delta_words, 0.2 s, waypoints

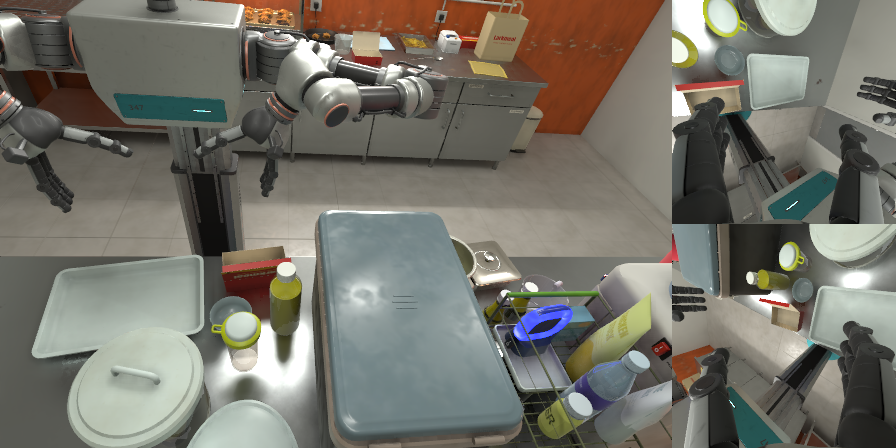R -406 472 577, 56 82 13, -74 57 -37, 126, tips 0 -75 145, 23 74 147, 0 74 147, -23 74 147. L -153 471 634, -56 82 -13, -80 -57 -18, 126, tips 0 76 145, 23 -74 147, 0 -74 147, -23 -74 147. Base. Camera 965, 8 69 72, 99 -11 0

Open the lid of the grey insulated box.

R right 3 tipaway 0i500500500m500500500r500500500 L right 3 down 1 tipaway 0 B500521496
